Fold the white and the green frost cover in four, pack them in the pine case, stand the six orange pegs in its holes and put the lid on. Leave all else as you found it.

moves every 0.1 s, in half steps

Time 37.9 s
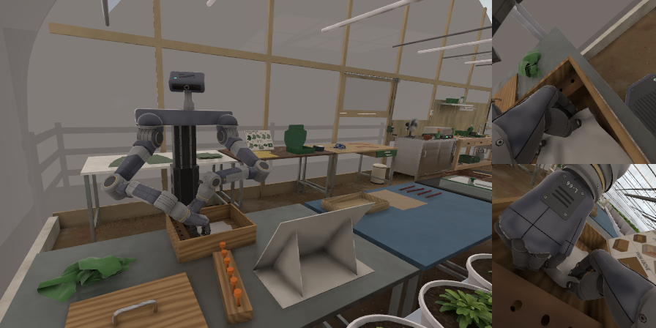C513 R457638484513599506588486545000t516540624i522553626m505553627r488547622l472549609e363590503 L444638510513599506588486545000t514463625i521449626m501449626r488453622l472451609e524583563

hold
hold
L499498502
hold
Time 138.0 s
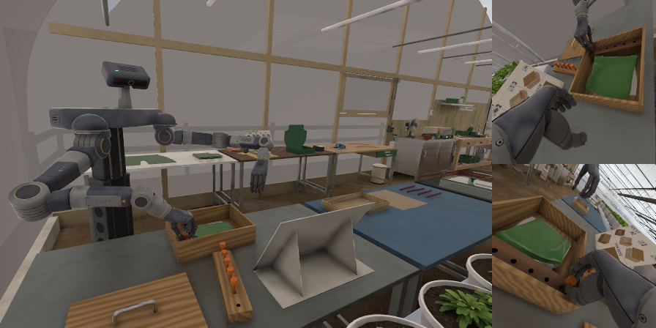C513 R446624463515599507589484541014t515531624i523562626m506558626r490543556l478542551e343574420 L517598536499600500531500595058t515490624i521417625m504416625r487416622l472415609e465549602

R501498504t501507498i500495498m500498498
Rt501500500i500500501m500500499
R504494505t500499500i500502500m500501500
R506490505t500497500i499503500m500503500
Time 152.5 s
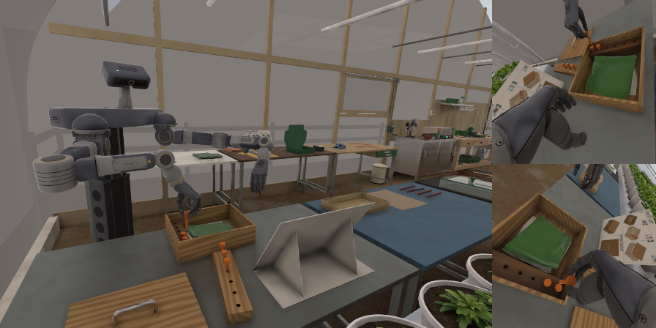C513 R446603468484599494593517533014t514532624i524563626m506559625r490543556l478542551e368550415 L517598536499600500531500595058t515490624i521417625m504416625r487416622l472415609e465549602

R435502571500484500500
R450520556501486502500
R468540540501490502500
R486546523e506524505
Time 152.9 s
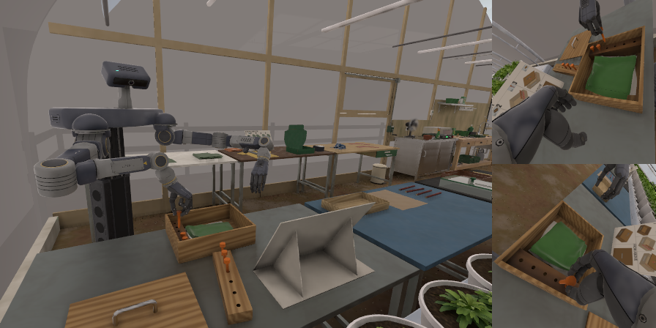C513 R435609481484598492589518542014t514532624i524563626m506559625r490543556l478542551e367553415 L517598536499600500531500595058t515490624i521417625m504416625r487416622l472415609e465549602

R498542509e502516501
R501524502e502510501
R498506501
hold
hold
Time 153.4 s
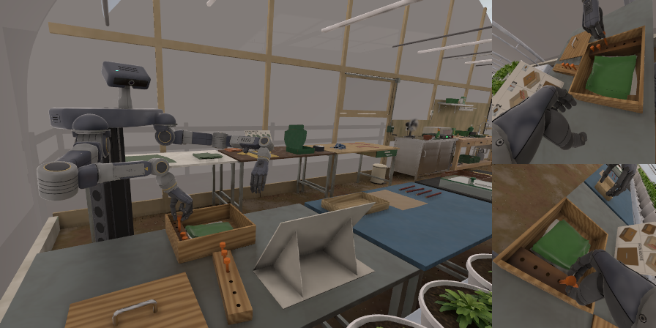C513 R436614481484598492589518542014t514532624i524563626m506559625r490543556l478542551e368556416 L517598536499600500531500595058t515490624i521417625m504416625r487416622l472415609e465549602

hold
hold
R499500498
R499500498
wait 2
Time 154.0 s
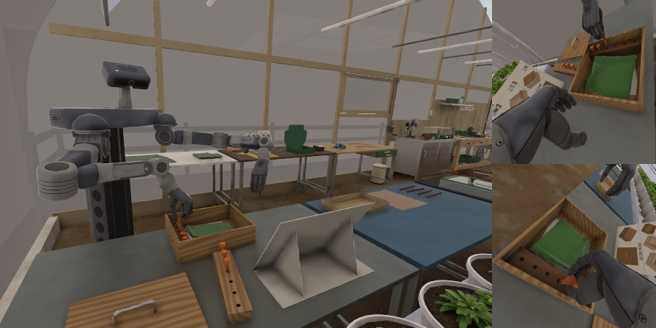C513 R436614481484598492589518542014t514532624i524563626m506559625r490543556l478542551e368556416 L517598536499600500531500595058t515490624i521417625m504416625r487416622l472415609e465549602

R502502501
R507506504
R505508503
R499510502
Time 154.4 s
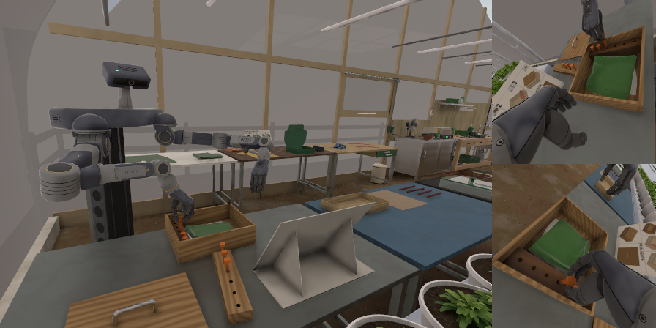C513 R437615481484598492589518542014t514532624i524563626m506559625r490543556l478542551e369556416 L517598536499600500531500595058t515490624i521417625m504416625r487416622l472415609e465549602

R498512501
R498516501
R498522501
R498526501
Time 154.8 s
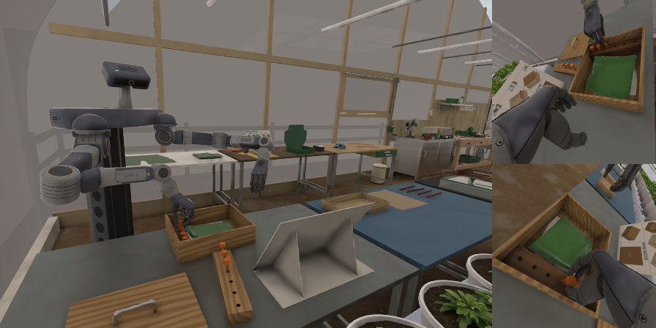C513 R437620481484598492589518542014t514532624i524563626m506559625r490543556l478542551e368559417 L517598536499600500531500595058t515490624i521417625m504416625r487416622l472415609e465549602

R499528502
R497528505
R497522503
R498514501
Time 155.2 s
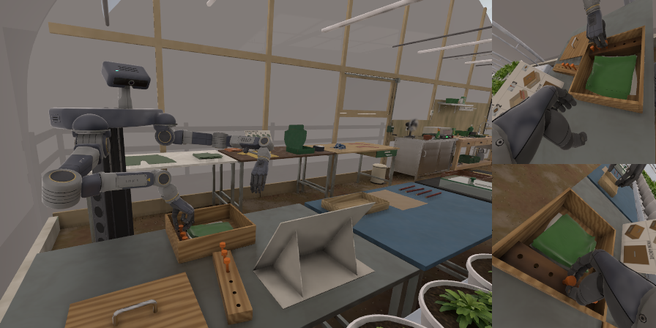C513 R437625482484598492589518542014t514532624i524563626m506559625r490543556l478542551e368562418 L517598536499600500531500595058t515490624i521417625m504416625r487416622l472415609e465549602

R498506501
hold
hold
R501498502t501506498i499495498m500498499
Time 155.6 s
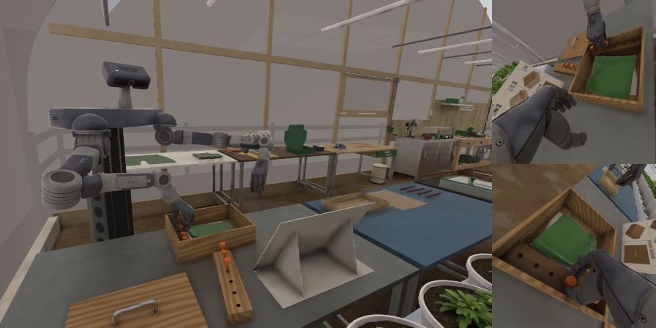C513 R437626482484598492589518542014t514532624i524563626m506559625r490543556l478542551e368563418 L517598536499600500531500595058t515490624i521417625m504416625r487416622l472415609e465549602

Rt500499500i500499500m500499500
R503496503t500499500i500502500m500502500
R503490503t500498500i500503500m500503500
R504470501t500497500i500504500m500504500e510480497
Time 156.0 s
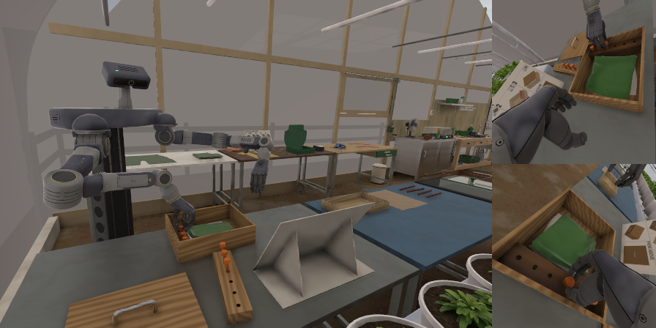C513 R438624482484598492589518542020t514528624i524565625m506561625r490543556l478542551e369563418 L517598536499600500531500595058t515490624i521417625m504416625r487416622l472415609e465549602

R509454493t501493500i500508500m500510500r500499502l500499501e509468493
R530458468i500506500m500510500r501497503l500500503
R554472443r500498506l500499503
R569486430r500499504l501497504
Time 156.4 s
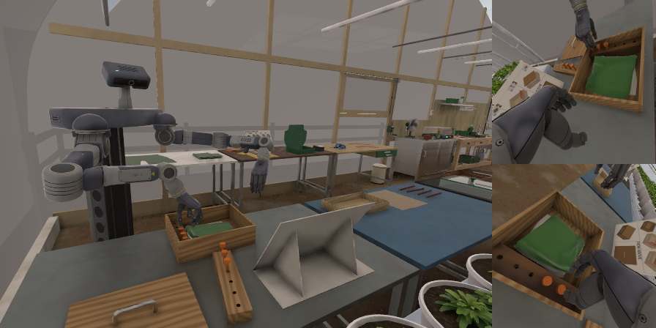C513 R447616474484598492589518542034t515522624i524571625m506571625r490540561l478541554e371557417 L517598536499600500531500595058t515490624i521417625m504416625r487416622l472415609e465549602

R572496425l501498505e523494506
R573500423r500500502e527498509
R573498423r500500502e532502511
R572500425r500500502l500500502e540504516
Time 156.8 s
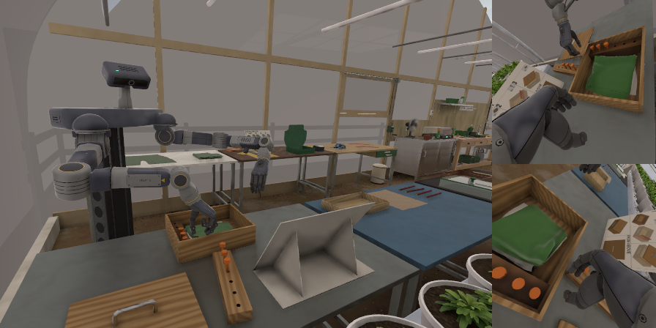C513 R464616457484598493589518542035t515522624i524571625m506572625r490540563l479539559e376556419 L517598536499600500531500595058t515490624i521417625m504416625r487416622l472415609e465549602

R574500425r500500502e550502521
R574500425r500500502e553502526
R572500425r500500502e561502532
R568502426e567500539
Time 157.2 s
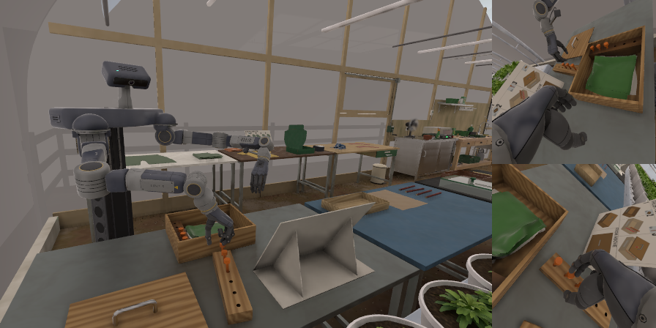C513 R481616440484598493589517543035t515522624i524571625m506572625r490540566l478539560e388557424 L517598536499600500531500595058t515490624i521417625m504416625r487416622l472415609e465549602

R564506432e570498547
R544518452
R520532476
R504526491
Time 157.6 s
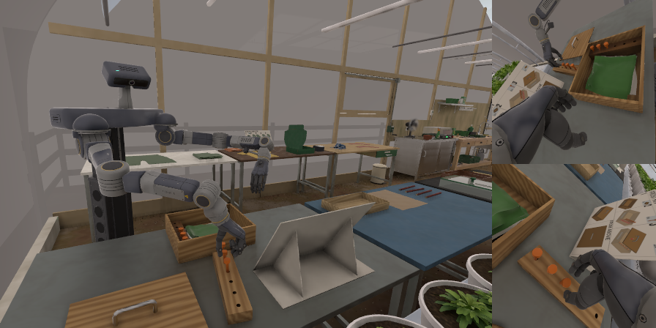C513 R489621431484598493589517543035t515522624i524571625m506572625r490540566l478539560e399558432 L517598536499600500531500595058t515490624i521417625m504416625r487416622l472415609e465549602

R497508497500502500500
hold
hold
hold
hold
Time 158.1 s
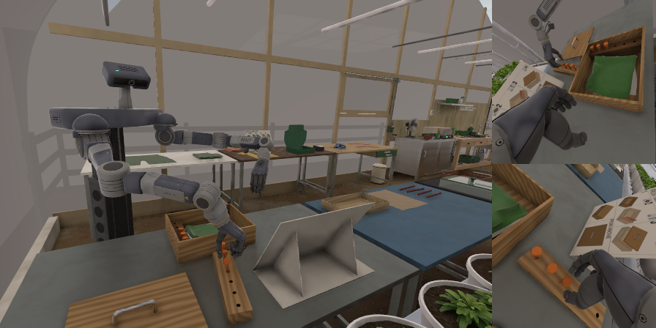C513 R489621431484598493589517542035t515522624i524571625m506572625r490540566l478539560e399558433 L517598536499600500531500595058t515490624i521417625m504416625r487416622l472415609e465549602

R498510501t500506500i500495500m500495500
R498520501
R497524503t500505500i500495500m500495500
R496522501t500505500i500494500m500495500
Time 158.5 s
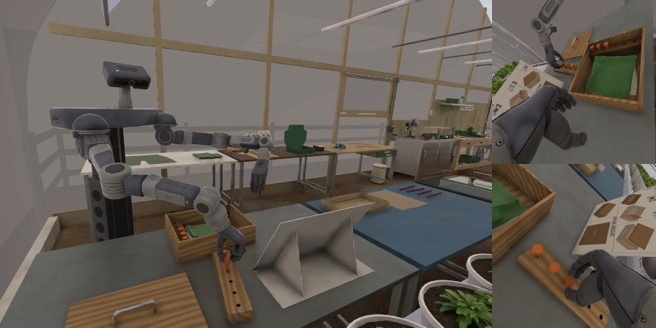C513 R489626431484598493589517542024t515527624i524566626m506566625r490540566l478539560e400560434 L517598536499600500531500595058t515490624i521417625m504416625r487416622l472415609e465549602

R496512501t500504500i500495500m500495500
Rt500504500i500494500m500495500
Rt500499500i500499500m500495500
R496500501t500499500m500495500
